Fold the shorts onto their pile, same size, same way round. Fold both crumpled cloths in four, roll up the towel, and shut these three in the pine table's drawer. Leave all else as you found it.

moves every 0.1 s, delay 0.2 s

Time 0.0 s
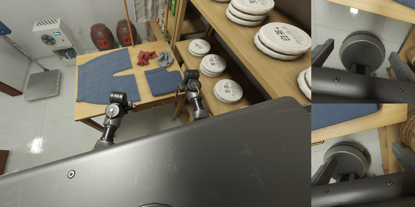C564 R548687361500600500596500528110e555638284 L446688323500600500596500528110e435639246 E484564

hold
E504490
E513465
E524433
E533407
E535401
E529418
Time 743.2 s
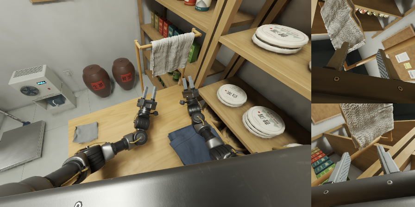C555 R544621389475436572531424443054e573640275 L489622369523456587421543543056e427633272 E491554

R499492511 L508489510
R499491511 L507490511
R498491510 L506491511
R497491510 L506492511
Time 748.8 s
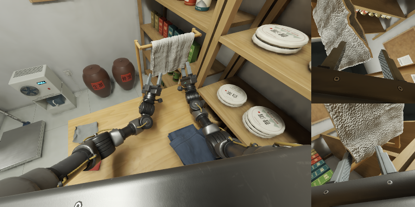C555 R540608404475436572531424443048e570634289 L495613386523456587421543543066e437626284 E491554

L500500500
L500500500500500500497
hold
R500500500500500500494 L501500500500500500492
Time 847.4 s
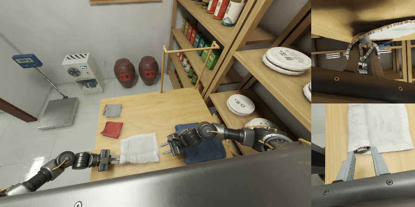C555 R505682294434574490472488595033e611618287 L445694283588546513500473596016e368622228 E491554

R500501501515485503500
R499501500515484504500
R500501501515484504500
R500501501514485503503
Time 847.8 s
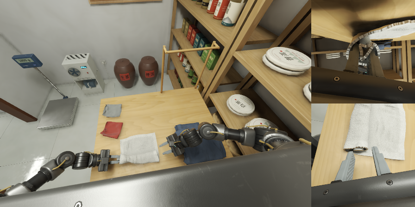C555 R505683294432573491453467582035e612617288 L445694283588546513500473596016e368622228 E491554

R500501500515485503500
R499501500515485503500
R500502500515484504500
R500502501514484504500
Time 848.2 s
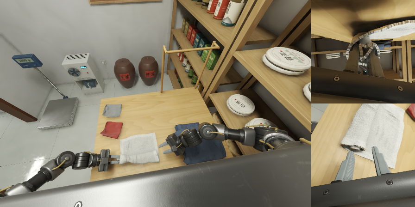C555 R505683294431572491441452565038e612617288 L445694283588546513500473596016e368622228 E491554

R500502500514484503500
R499502500515484503500
R499502499515485503503
R500502500515485504500
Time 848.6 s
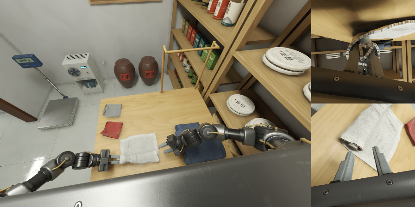C555 R505684294430570490433439541038e612616289 L445694283588546513500473596016e368622228 E491554

R500502500515486505500
R500502501516486505500
R499503500516486505500
R499503500516486506500
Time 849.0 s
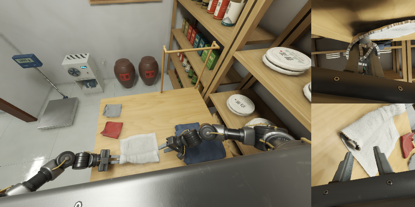C555 R504685294428569490431429511041e613616289 L445694283588546513500473596016e368622228 E491554

R500503500516487506500
R500503500516487506500
R500504500516487506500
R500505500516486506500e500498503
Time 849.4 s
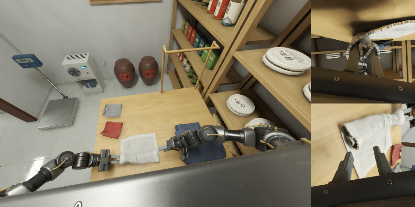C555 R504686294425566490436425486041e613616288 L445694283588546513500473596016e368622228 E491554

R500505500516486506500
R500504501517487505503
R500505500516487505500
R499505500516487506500
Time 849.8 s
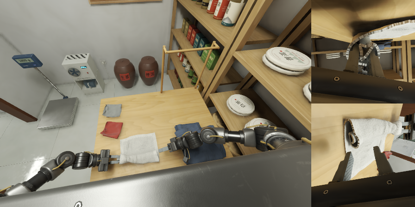C555 R504687294422562490446426460041e613616289 L445694283588546513500473596016e368622228 E491554

R499506500516486506500
R499506500516487506500
R500506500516487506500
R500506499517488506500
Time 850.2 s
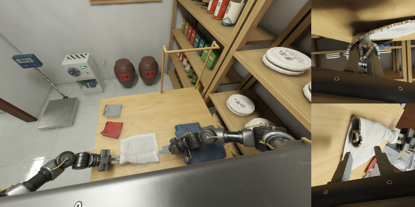C555 R504690295419558489463435433044e612616289 L445694283588546513500473596016e368622228 E491554

R499506500518489506500
R499507499518489506500
R499508500518489507500
R499508500516490507500
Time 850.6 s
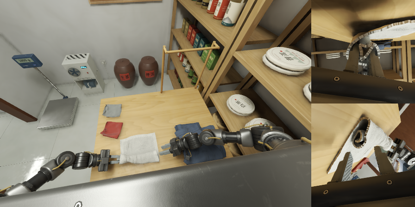C555 R504692294417554488478448418044e611617289 L445694283588546513500473596016e368622228 E491554

R499506500511494504500
hold
hold
hold
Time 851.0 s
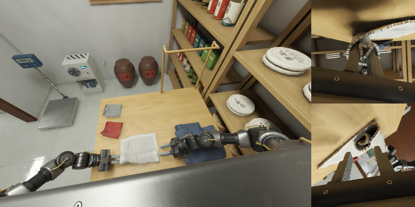C555 R503695294414550488492465407044e610618289 L445694283588546513500473596016e368622228 E491554

R499503500506496503500
R498507500513492505500
R497510499517490507500
R498510499517490507500
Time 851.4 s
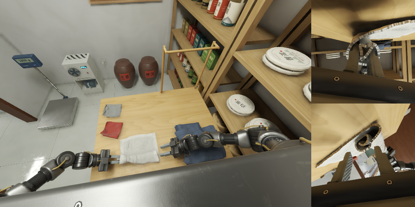C555 R503695294413549488496470405044e609618289 L445694283588546513500473596016e368622228 E491554

R498509499516491506500
R499508500514492505500
R499506500510494504500
R499504500507496502500
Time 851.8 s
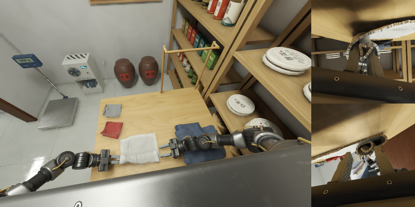C555 R502699294411544487510492401044e606621290 L445694283588546513500473596016e368622228 E491554

R499502499
hold
R500500500500500500500
hold
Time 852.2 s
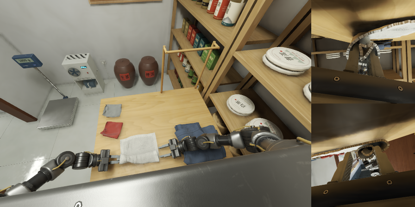C555 R502700294410542487515500401044e604621290 L445694283588546513500473596016e368622228 E491554

hold
R500501500
R500502500
R499504499
R498504499500500500503
R497503499
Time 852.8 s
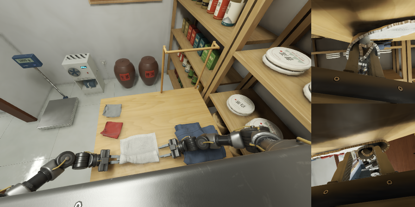C555 R502701294410542486515500401044e604622290 L445694283588546513500473596016e368622228 E491554

R496502499
R495501499
R494500499
R493499499
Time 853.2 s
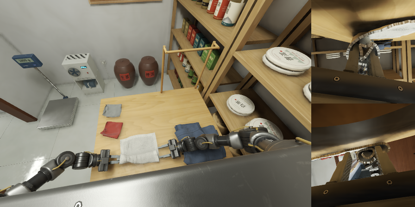C555 R501702294410542486515500401047e602623290 L445694283588546513500473596016e368622228 E491554

R493499499499500500497
R493499499
R494500499
R494500499
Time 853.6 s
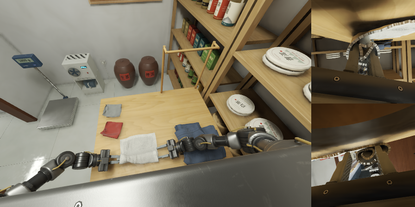C555 R498702293410542486515500401044e601623290 L445694283588546513500473596016e368622228 E491554

R494500499
R494499499
R495499499
R496500499500500500503
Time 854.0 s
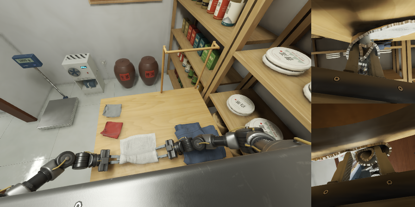C555 R496702293410542486515499401044e600624290 L445694283588546513500473596016e368622228 E491554

hold
R499500500
R500500500500500500497
hold
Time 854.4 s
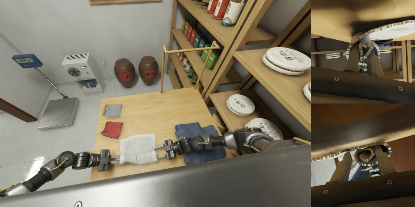C555 R494702293410542486515499401047e599625290 L445694283588546513500473596016e368622228 E491554

hold
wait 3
R500499500
R501498500501500501503
R501496500
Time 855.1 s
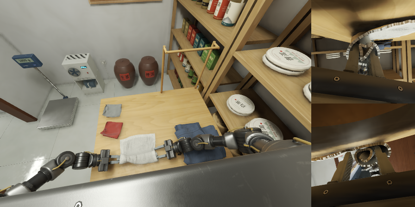C555 R494702293410542486515499401044e598625290 L445694283588546513500473596016e368622228 E491554

R501495500
R500496500500500501500
R499497500
R497499500
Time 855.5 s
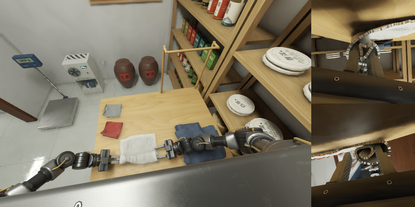C555 R495700293410542486515500401047e599624290 L445694283588546513500473596016e368622228 E491554

R495499499
R494500499
R494500499
R495500499
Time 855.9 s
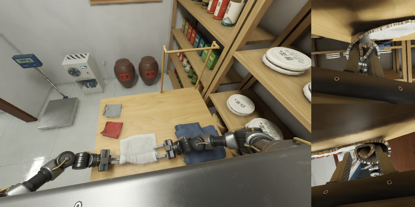C555 R493700293410541486515500401047e599624290 L445694283588546513500473596016e368622228 E491554

R496500499
hold
hold
hold
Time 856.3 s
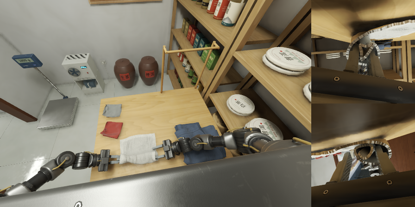C555 R491700292410541486515500401047e598625290 L445694283588546513500473596016e368622228 E491554

R500499500500500500497
hold
R500500500500500500496
hold
R500500499500499500494
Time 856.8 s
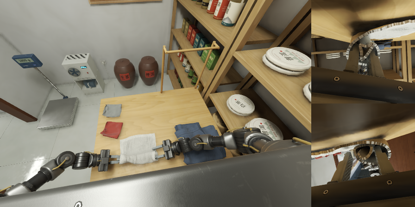C555 R491700292410541486515500401040e598625290 L445694283588546513500473596016e368622228 E491554

hold
R500500499500500500493
R500500499
R501500498500500501494
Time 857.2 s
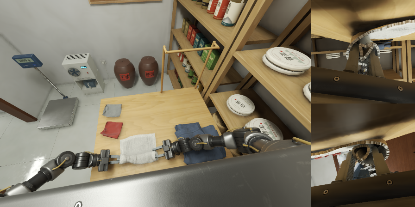C555 R491700292410541486516500401034e597625291 L445694283588546513500473596016e368622228 E491554

hold
hold
hold
R500500499500500500496
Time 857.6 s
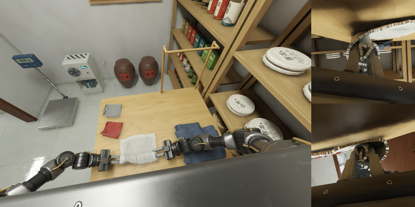C555 R492700292410540486516500401021e598625290 L445694283588546513500473596016e368622228 E491554

hold
R500500499500500500497
hold
R500500500500500500494
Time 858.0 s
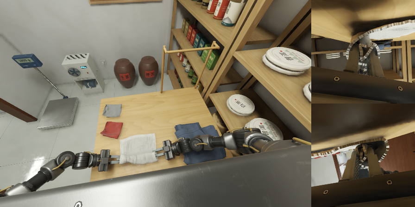C555 R492700291409540486516500401017e598625290 L445694283588546513500473596016e368622228 E491554

hold
R500500499500500500497
hold
hold
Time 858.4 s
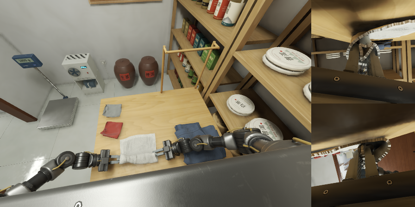C555 R492700291409540486516501401009e598625290 L445694283588546513500473596016e368622228 E491554

hold
R501500500499500499497 L500500500500500500497
R502500501 L500501500
R504500501 L499503500
R505500501 L499504500
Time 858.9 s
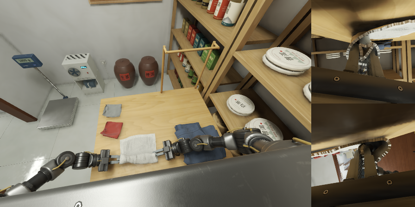C555 R492700291410540486516500401007e598625290 L445694283588546513500473596016e368622228 E491554

R506500501 L498503499
R506500501 L497502499
R506501501 L495501499
R506501501 L495500499
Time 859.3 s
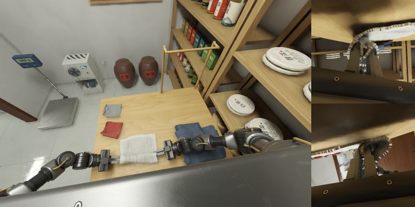C555 R493700291410540485516500401007e599624290 L445695283588546513500473596013e369622228 E491554

R506501501 L494499499
R506500501 L493499499
R505500501 L492499499
R505500501 L491499499
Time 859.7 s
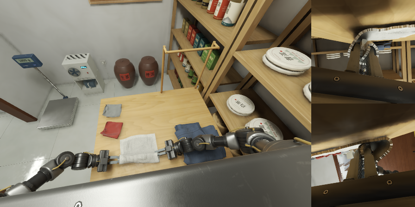C555 R495700292410540485516500401007e600624290 L443695282588546513500473596013e368621228 E491554

R504500500 L492499499
R503500500 L493499499
R502500500 L495499499
L496500499e496496502
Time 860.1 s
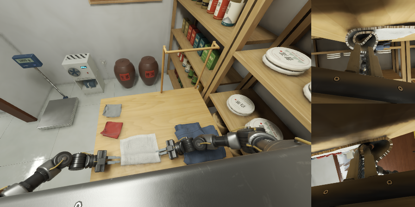C555 R497700292410540485516500401007e601623290 L440695282588546513500473596013e367620228 E491554

hold
L499500500
hold
hold
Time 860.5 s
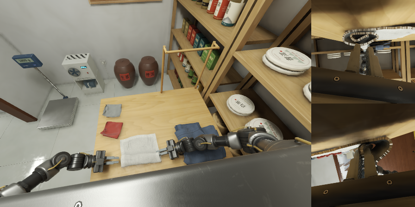C555 R498700292410540485516500401007e602623290 L438695282588546513500473596013e365619228 E491554

hold
L500499500502501501500
L500498500504502502500
L500497500507505503500
L500496500509507504503
L500495501513509506500
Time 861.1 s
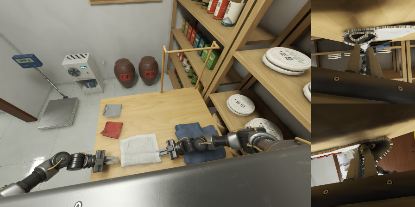C555 R498700292410540485516500401007e601623290 L438694282587547513501470596013e365618228 E491554

L500494501515510507504
L500493501517511507500
L500493500517511507500
L500494500517511508500
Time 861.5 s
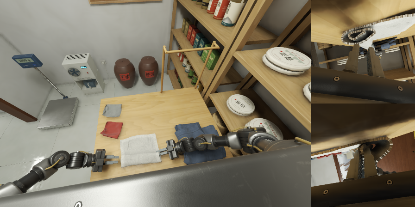C555 R498700292410540485516500401007e601623290 L438693282585551511514457589017e363616228 E491554

L499495500517512508503
L499495501517512508500
L499496501517512507500
L500496501517512507500
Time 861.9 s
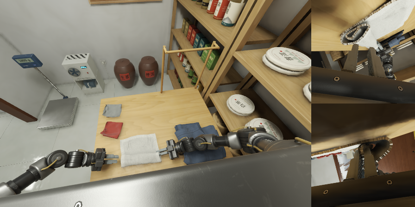C555 R498700292410540485516500401007e601623290 L438690282581558511534439572020e360613229 E491554

L500497500516512506500
L500497500515513505500
L500497500515514505503
L499497501515515505500
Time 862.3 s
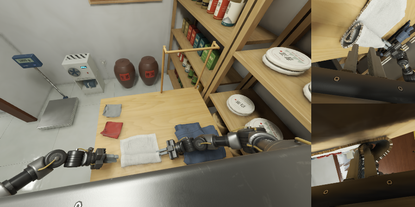C555 R498700292410540485516500401007e601623290 L438689282577562511550429551020e358611229 E491554

L500497501516515505503
L500497500516515504500
L500497500516514504500
L499498500515514505500
